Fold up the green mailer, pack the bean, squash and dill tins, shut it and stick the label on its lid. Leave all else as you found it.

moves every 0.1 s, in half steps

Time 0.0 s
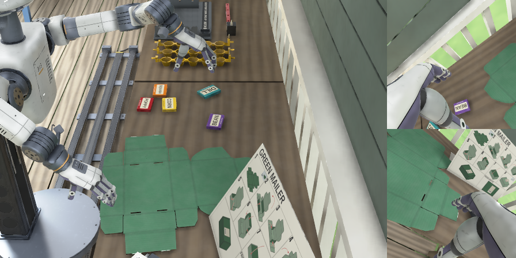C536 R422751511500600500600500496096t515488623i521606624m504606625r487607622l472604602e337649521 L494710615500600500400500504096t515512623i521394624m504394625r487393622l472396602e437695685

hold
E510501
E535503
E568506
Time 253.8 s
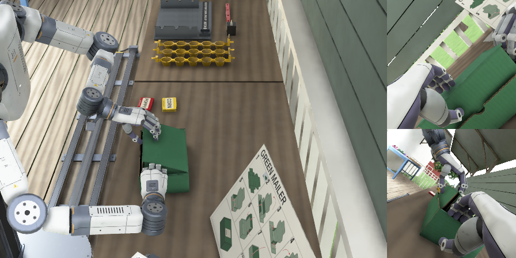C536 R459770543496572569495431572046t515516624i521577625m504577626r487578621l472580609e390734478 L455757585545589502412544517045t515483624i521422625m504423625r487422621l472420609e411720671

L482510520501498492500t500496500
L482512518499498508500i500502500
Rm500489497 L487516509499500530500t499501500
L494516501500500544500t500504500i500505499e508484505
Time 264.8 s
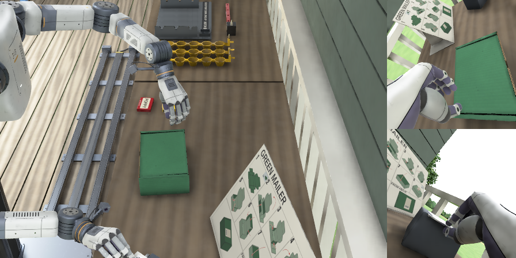C536 R452766466567550445538413468000t515538625i516554626m506543574r490540566l478539560e331743483 L474749601499600500453500588025t515473625i521433626m504433625r487432621l472430609e414696687

Rt501510496i502486495m500500497r500500497l501500497
Rt502512496i503484495
Rt501510497m500500497r500500497
Rm500500497r500500497l501500497
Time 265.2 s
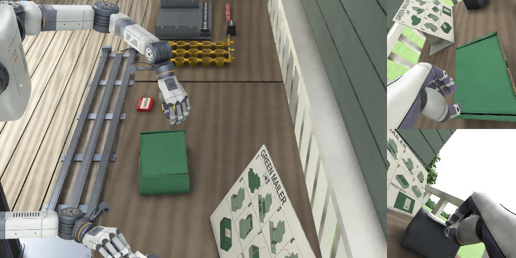C536 R452766466567549445538413469000t516539624i518552626m506544571r490540563l479539557e331743483 L474749601499600500453500588025t515473625i521433626m504433625r487432621l472430609e414696686

Rm500500497
Rt500510496m500500497r500500497
Rm500500497r500500497l500500498
hold
Rm500500497r500501498l500501498
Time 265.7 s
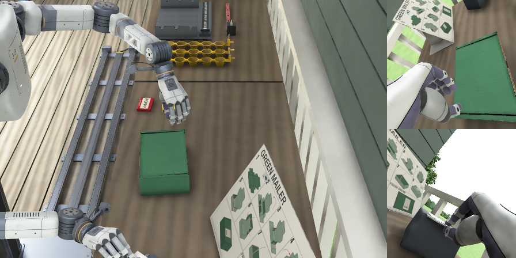C536 R452766466567549445538413469000t516539624i518552626m506544566r490540558l479539553e331743483 L474749601499600500453500588025t515473625i521433626m504433625r487432621l472430609e414696686

hold
hold
Ri501487495m500501498r499501499l500501499
hold
hold
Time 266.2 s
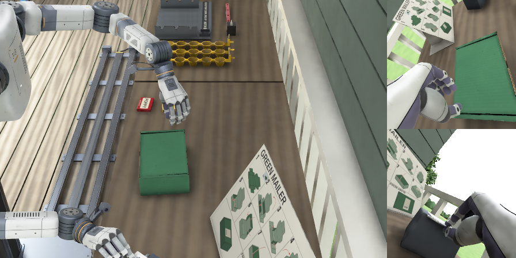C536 R452766466567549445538413469000t516539624i518551626m506545563r490541557l479541552e331743483 L474749601499600500453500588025t515473625i521433626m504433625r487432621l472430609e414696686

R500504502t501511497r500501499l500501499
R500500502
R500492502
R500480502r500502499
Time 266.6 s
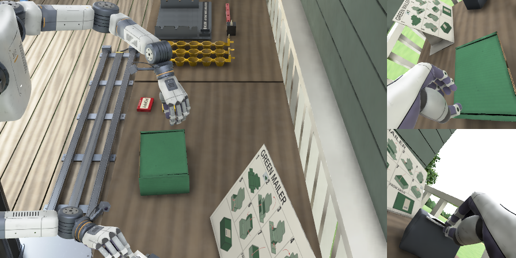C536 R452764466567550445538413468000t516538624i518550625m506545563r490542556l478542551e331743483 L474749601499600500453500588025t515473625i521433626m504433625r487432621l472430609e414696686

R500468502
R498458502t501512496i500491497
R500452502
R500442500
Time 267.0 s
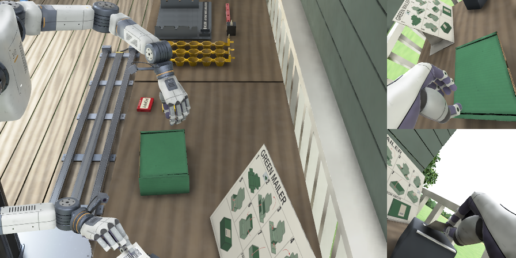C536 R452755466567550445539413468000t515539624i517549625m506545563r490543556l478542551e330742482 L474749601499600500453500588025t515473625i521433626m504433625r487432621l472430609e414696687

R500434498
R500430498e500482476
R500436500
R500460502
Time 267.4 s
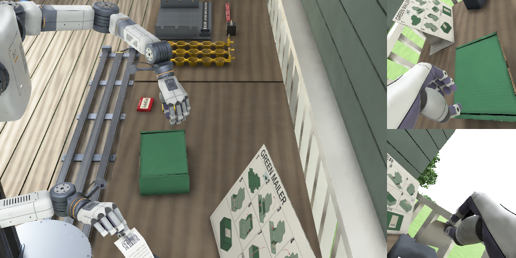C536 R452743466567550445539413468000t515539624i517550625m506545563r490543556l478542551e330738477 L474749601499600500453500588025t515473625i521433626m504433625r487432621l472430609e414696687

hold
hold
hold
R504500539500492500500
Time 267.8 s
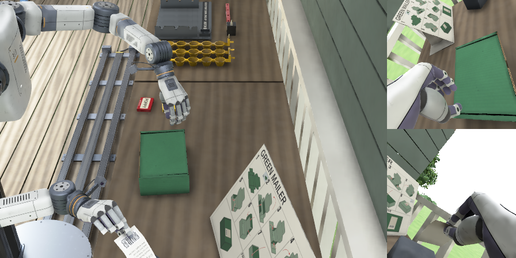C536 R452741467567550446539413469000t515539624i517550625m506545563r490543556l478542551e330738477 L474749601499600500453500588025t515473625i521433626m504433625r487432621l472430609e414696687

R508500577500484500500
R510500596500480500500t503512496
R512500598500480500500
R512502598500480500500
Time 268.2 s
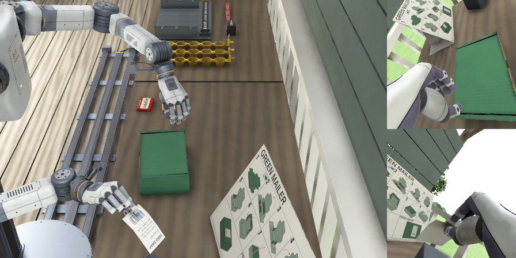C536 R455741487574550455543413474000t515540624i517550625m506545563r490543556l478542551e332741480 L474749601499600500453500588025t515473625i521433626m504433625r487432621l472430609e414696687

R510502596500480500500
R510500596500478500500
R510500596500478500500
R510502596502480500500
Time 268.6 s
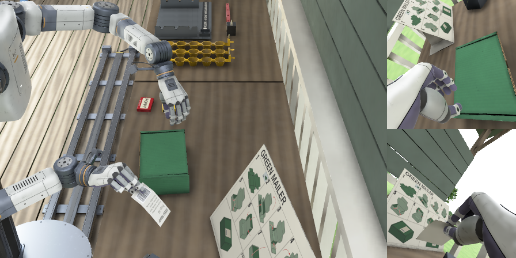C536 R457742508580550467546413481000t515540624i517550625m506545563r490543556l478542551e336745484 L474749601499600500453500588025t515473625i521433626m504433625r487432621l472430609e414696686

R510500596502480500500
R512500596500480500500
R512500596500478500500
R510502596500478500500
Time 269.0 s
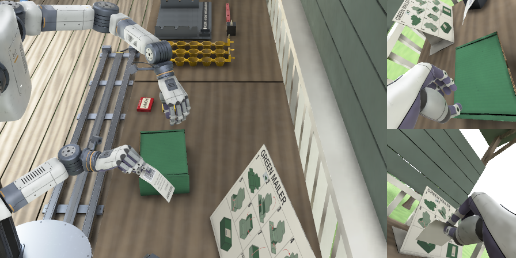C536 R459742527583550477548413487000t515540624i517550625m506545563r490543556l478542551e341751490 L474749601499600500453500588025t515473625i521433626m504433625r487432621l472430609e414696686

R510502596500480500500
R510500596500480500500
R512500596500478500500
R513502594500478500500
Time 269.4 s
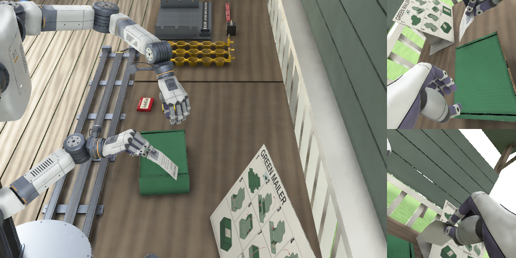C536 R462742550586550491550413495000t515540624i517550625m506545563r490543556l478542551e348755498 L474749601499600500453500588025t515473625i521433626m504433625r487432621l472430609e414696686

R513500594502480500500
R511500594502480500500
R511502592500480500500
R507514569500484500500
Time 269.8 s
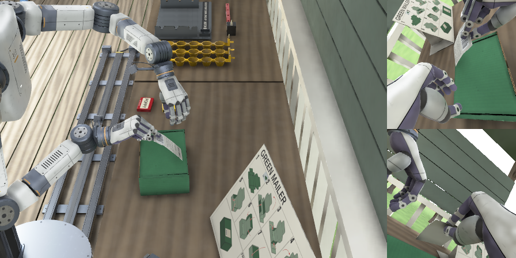C536 R465742570587550503550413502000t515540624i517550625m506545563r490543556l478542551e355758506 L474749601499600500453500588025t515473625i521433626m504433625r487432621l472430609e414696686

R504526541500490500500
R498534518
R496536504
R488534499
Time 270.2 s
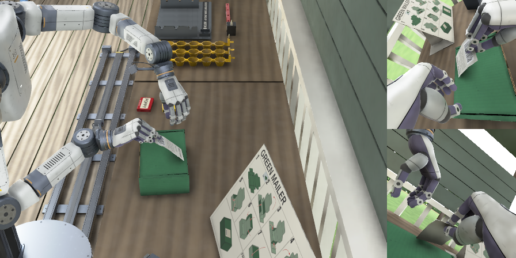C536 R464748573586550506550413503000t515540624i517550625m506545563r490543556l478542551e356759508 L474749601499600500453500588025t515473625i521433626m504433625r487432621l472430609e414696686

R484528498
R480526498
R480526498
R482526498
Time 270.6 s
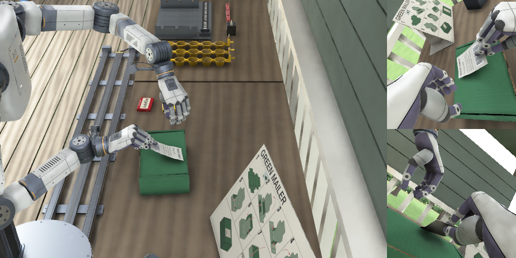C536 R460755573586550506550413503000t515540624i517550625m506545563r490543556l478542551e352758506 L474749601499600500453500588025t515473625i521433626m504433625r487432621l472430609e414696687

R484526498
R484526498
R484526498
R490516499
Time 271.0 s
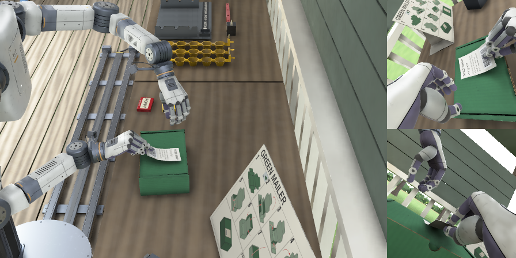C536 R457760573586550506550413503000t515540624i517550625m506545563r490543556l478542551e349758505 L474749601499600500453500588025t515473625i521433626m504433625r487432621l472430609e414696687

hold
hold
hold
hold
hold
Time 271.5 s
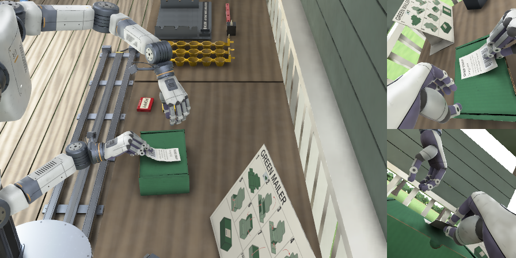C536 R457760573586550506550413503000t515540624i517550625m506545563r490543556l478542551e349758505 L474749601499600500453500588025t515473625i521433626m504433625r487432621l472430609e414696687

hold
hold
R500498502500502500500 L502512464
R502498504500504500500 L505524430
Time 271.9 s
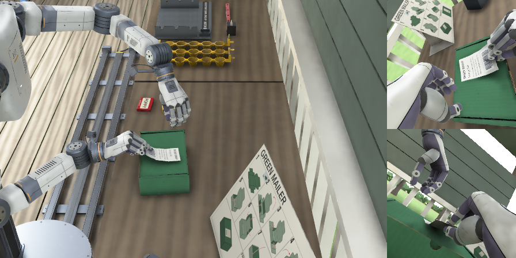C536 R457760573586550505550413503000t515540624i517550625m506545563r490543556l478542551e349758505 L474750596499600500453500588025t515473625i521433626m504433625r487432621l472430609e415696685

R504500504500506500500 L505530412
R504502502500506500500 L507528414e529510433
R502500504500506500500t504512496 L504530420500498498500
R502500504500506500500 L505532430
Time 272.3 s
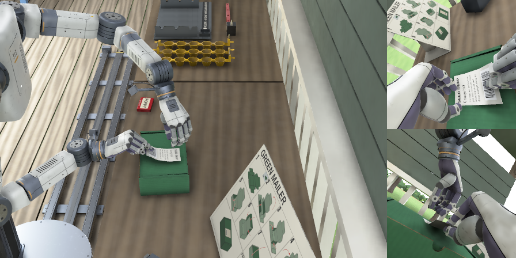C536 R457760574587550501550413501000t515540624i517550625m506545563r490543556l478542551e349759509 L476757579500600500452499588025t515473625i521433626m504433625r487432621l472430609e421699670

L503534454
L502536478
R500500500 L500538496
L498538500
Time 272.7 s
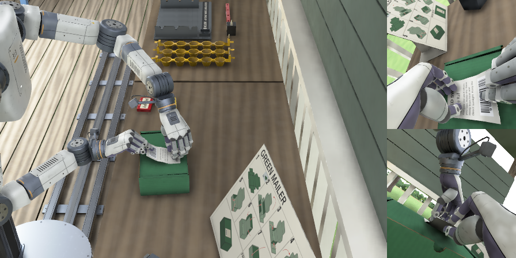C536 R457760574587550500550413500000t515540624i517550625m506545563r490543556l478542551e349759510 L476764574500600500452500588024t515473625i521434625m504434625r487432621l472430609e422704664

L500522502
L500520504
Lm499499501
Li500498500m499498501
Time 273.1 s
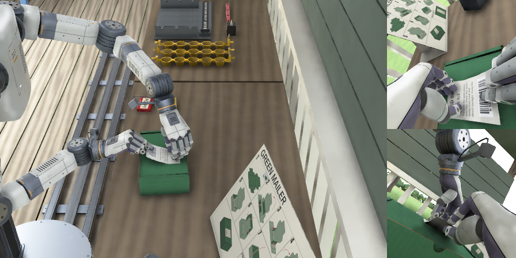C536 R457760574587550500550413500000t516540624i517551625m506545563r490543556l478542551e349759510 L476764574500600500452500588024t515473624i521435625m504434625r487432621l472430609e421704664

Rt502508497i501492497 L500520504
Rt501503499i501497499 Li500497501
Rt500499500i500501500
Rt500497500i500503500 Lm500497501
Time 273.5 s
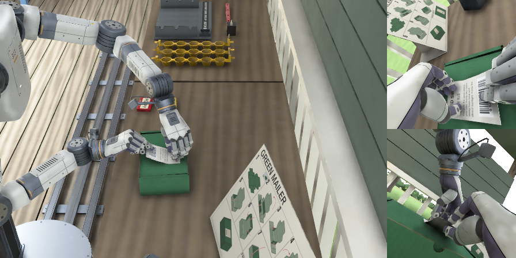C536 R457760574587550500550413500000t515539624i517552626m506545563r490543556l478542551e349759510 L476764574501600500452500588024t515474624i521434625m504434625r487432621l472430609e421704664

Rt500495500i499505500
Rt500490500i498511500m500500502r500498504l500498504 Li500497500
Rt500489500m500499507r500499503l500499503
Rt500491500m500499505r500498507l501498506 Li500496500
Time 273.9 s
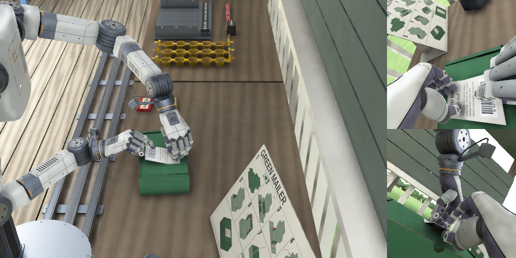C536 R457760574587550500550413500010t515528625i515561625m506544567r490542559l478540554e349759510 L476764574500600500452500588025t515473624i521433625m504433625r487432621l472430609e421704664

Rt500494499i500502500m500499507r500499504 Li500497501
Rt500497499m500500505r500500504l500500503
Rt500499499m500500505r500500502l500500502 Lm500497502
Rt500501500r500500502l500500502 Lt501499500
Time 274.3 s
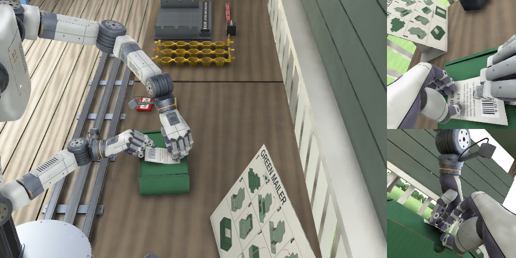C536 R457760574587550500550413500013t515525624i516562625m506543573r490541564l478540558e349759510 L476764574501600500452501588025t515474624i521433625m504433625r487432621l472430609e421704664

R496500500t500502500
R486500497500496500500t500502500r500500502
R475500493500494500500t500502500r500499501
R463500492500492502500t500502500r500499501 Lt500499500
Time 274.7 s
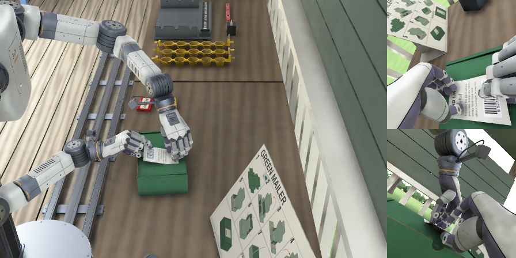C536 R455760573587549502549413501011t516527624i516562625m506543574r490541565l478539559e348759508 L476764574500600499452501588025t517474624i521433625m504434625r487432621l472430609e421704664

R459496486500492502500t499502500
R470488461t499502500 Lt497499500
R489482431500498504500t500504500 Lt497499500
R507478412t500503500 Lt496500500m500497501
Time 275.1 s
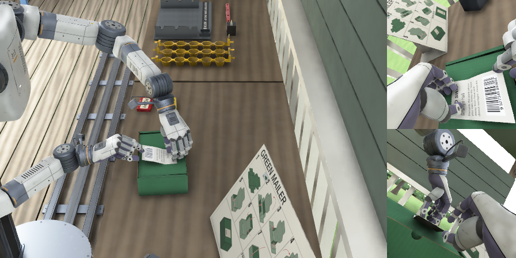C536 R449757563586551505551414503008t515530624i516562625m506543574r490540566l478539559e342754498 L476764574501600499452501588024t517472624i521433625m504433626r487432621l472430609e421704664

R514476403500500504500 Li500498501
R518474399500500504500e501448412 Lt495500500
R523472394 Li500499501
R527474392 Lt496501500
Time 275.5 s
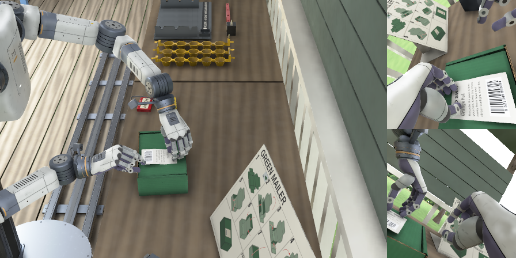C536 R452751541585553506553415504007t515531624i516562625m506543574r490540566l479539559e342743479 L476764574501600499452501588024t515472624i521433626m504432626r487432621l472430609e421704664

R531474391 Lm500498501
R533474389
R533476397 Lt498501500i500498500
R523484432 Lm500499501
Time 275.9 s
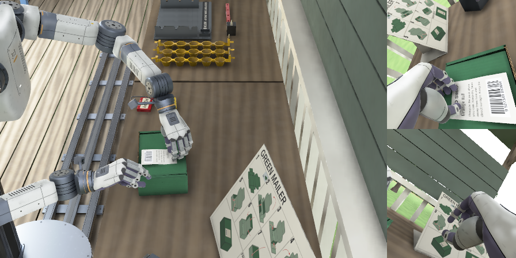C536 R458745519585553506553415504007t515531624i516562625m506543574r490540566l478539559e343728463 L476764574501600499452501588024t514472624i521433626m504432626r487432621l472430609e421704664

R511496475
Lt499502500
hold
Lm500499500
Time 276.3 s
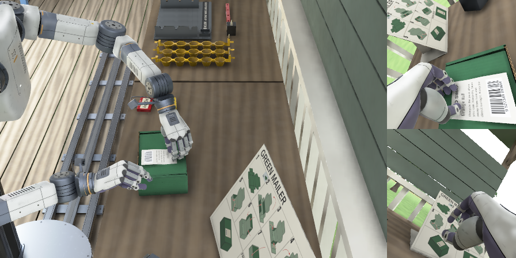C536 R459745518585553505553415503007t515531624i516562625m506543574r490540566l479539559e343726462 L476764574501600499452501588025t514473624i521433625m504432626r487432621l472430609e421704664

hold
R504504500
R506506501 Lt500502501m500500501
Lt501499500i500501500m500501500
Lt501494499i500503499m500502499
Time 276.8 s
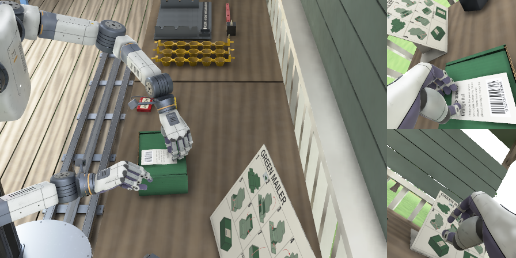C536 R459746518585553505552415504007t515531624i516562625m506543574r490540566l478539559e343726462 L476764574501600499452501588024t514473624i521433625m504432625r487432621l472430609e421704664

Lt502491498i500505499m500503499
Lt501492498
L496510504
L488492503t500499500i500502500
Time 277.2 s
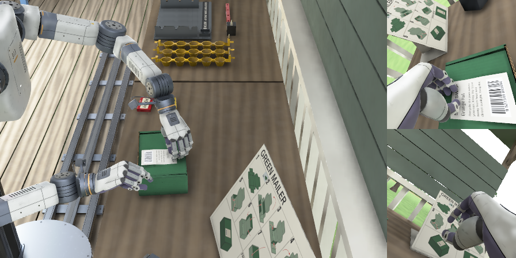C536 R459746518585553505553415504007t515531624i516562625m506543574r490540566l478539559e343726462 L476764574501600499452501588015t515466622i521436624m504435624r487432621l472430609e421704664

L474484503t500508502i500497501m500498501
L456486500
L454504499e494498519
L470526497e495506508
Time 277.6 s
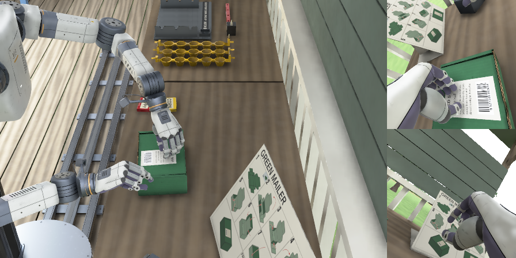C536 R459746518585553505553415504007t515531624i516562625m506543574r490540566l479539559e343726462 L468762574500600500452500588024t515472624i521434625m504433625r487432621l472430609e420703668

L492530499
hold
L494510501
L488492501m500498501
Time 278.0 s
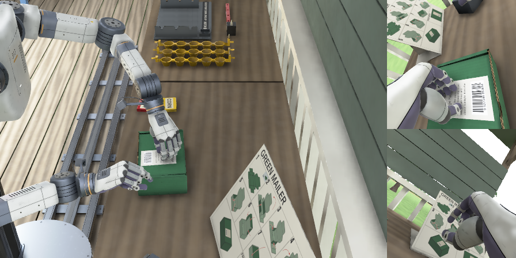C536 R459746518585553505553415504007t515531624i516562625m506543574r490540566l479539559e343726462 L467764574501600500452501588023t515473624i521434625m504434625r487432621l472430609e420704668

L474482499t500500501
L456486498
L452504497
L468526499m500501500
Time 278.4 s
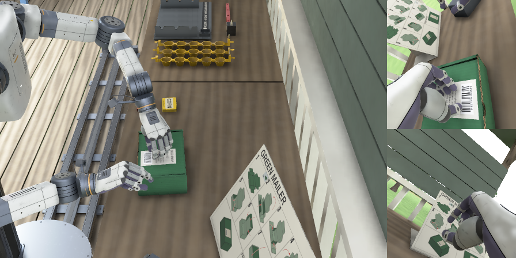C536 R459746518585553505553415503007t515531624i516562625m506543574r490540566l479539559e343726462 L460762573500600500452500588025t515473625i521433625m504433626r487432621l472430609e419704671

L490530499t500500499
L498520500
hold
Lm500499500
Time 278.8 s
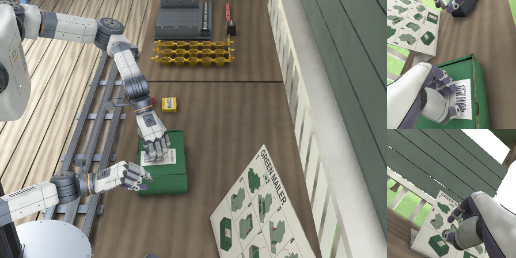C536 R459746518585553505553415504007t515531624i516562625m506543574r490540566l478539559e343726462 L458764573501600500452501588025t515474624i521434625m504434625r487432621l472430609e418706671

hold
Lt500498500
hold
L500504502t500511500i500486500m500487500r500488500l500488500
L500476504t500520500i500477500m500481500r500487501l501485500
L500452520500496500500t500520500i500475499m500480500r500487500
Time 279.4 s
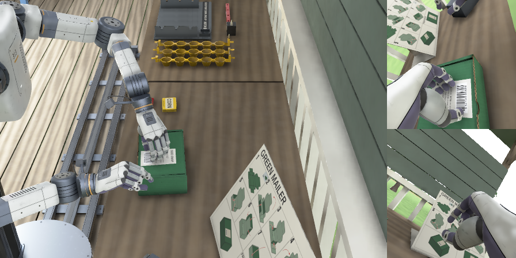C536 R460746518585553505553415503007t515531624i516562625m506543574r490540566l478539559e343726462 L458761574500600500452500588053t515487624i521417626m504420625r487422622l473418609e418705672

L501442552496490498500t500510500i500490500m500489500r500491500e486468555
L501452587494484495500t500501500i500502500m500498500l499497500e467470585
L503460613493478493500m500502500
L504468623492476495500i500504500l499498500
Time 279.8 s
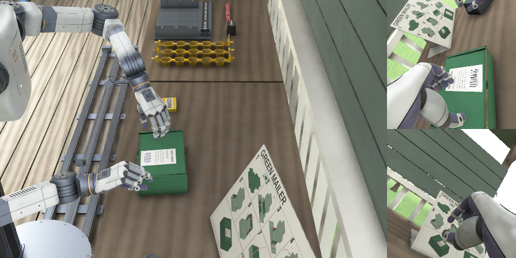C536 R459746518585553505553415504007t515531624i516562625m506543574r490540566l478539559e343726462 L458751593504600496441506580061t515491624i521415625m504414625r487415622l472414609e412699687

L503468629492474495500
L501468625492476495500
L501468627495476493500e413472588
L501470627495476493500e410470577
